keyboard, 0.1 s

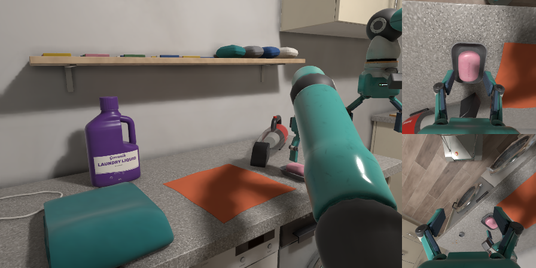R 403 144 618, 0 100 0, -98 0 22, 96. L 329 281 861, -3 100 5, -85 0 -53, 61. Camera 356, -1 22 97, 100 2 0

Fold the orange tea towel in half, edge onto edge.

L> a7 r10 s12 q1
